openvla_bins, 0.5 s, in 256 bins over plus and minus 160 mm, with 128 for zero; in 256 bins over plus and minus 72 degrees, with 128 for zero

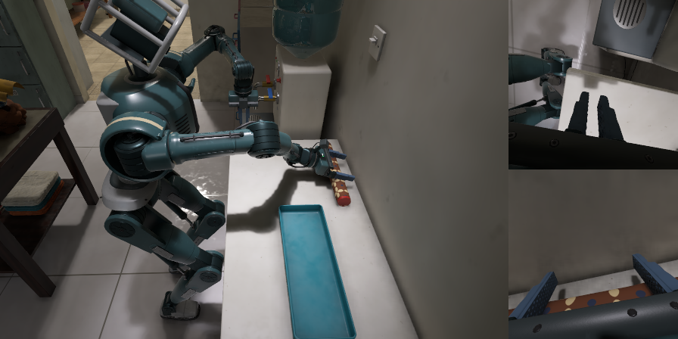R 333 -10 1093, 95 22 21, 1 65 -76, 110. L -41 -198 1216, 1 75 66, 100 -2 2, 15. Base. Camera 752, 0 -76 -66

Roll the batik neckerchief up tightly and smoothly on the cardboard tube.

129 122 123 127 127 128 255 128 128 128 128 128 128 34 128 128 128
